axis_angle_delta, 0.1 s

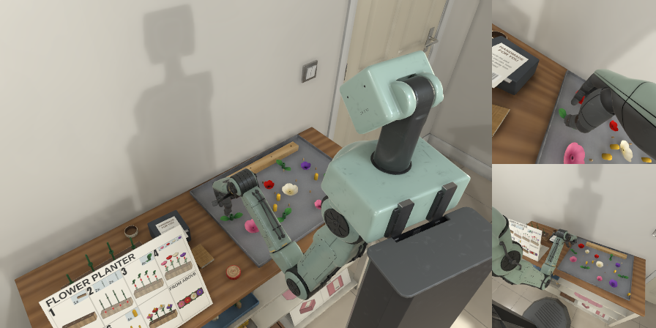R 591 121 109, 0 0 -100, 100 6 0, 15, tips 19 32 149, 20 80 150, 8 52 90, -13 48 80. Base. Camera -337 438 1215, 68 -30 -67, -41 -91 -1

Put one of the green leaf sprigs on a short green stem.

position: 0.7 -3.4 -1.6; rotation: 0.00 0.00 1.00 2.0; gripper: 1.5; thumb: 0.0 0.0 0.0; index: 0.0 0.0 0.0; middle: 0.0 0.0 0.0; ring: 0.0 0.0 0.0
base: 0.0 0.0 0.0
